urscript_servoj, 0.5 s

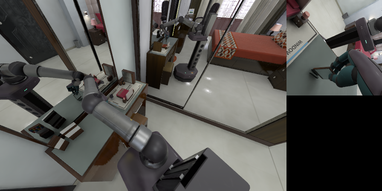R joints -22 74 -44 43 37 115 138, 581 83 107, -16 31 -94, -89 -45 0, 1, tips 15 38 125, 23 55 126, 5 53 126, -10 41 58, -21 40 52. Torso joints 669. Base. Head -38 48. Camera 6 107 775, 53 -41 -75, -61 -79 0
servoj([-0.3837, 1.2946, -0.7723, 0.7466, 0.6479, 2.0129, 2.4143])
rq_move(252)
set_thumb([0.015, 0.038, 0.125])
set_index([0.023, 0.055, 0.126])
set_middle([0.005, 0.053, 0.126])
set_ring([-0.010, 0.041, 0.058])
set_little([-0.021, 0.040, 0.052])
set_torso([0.669])
set_base([0.000, 0.000, 0.0000])
set_head([-0.6567, 0.8430])

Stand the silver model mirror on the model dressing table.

servoj([-0.4207, 1.2673, -0.7998, 0.7890, 0.5248, 1.9834, 2.2236])
rq_move(255)
set_thumb([0.017, 0.053, 0.119])
set_index([0.022, 0.048, 0.123])
set_middle([0.005, 0.044, 0.121])
set_ring([-0.010, 0.043, 0.056])
set_little([-0.021, 0.041, 0.051])
set_base([0.000, 0.000, 0.0002])
set_head([-0.6550, 0.8427])
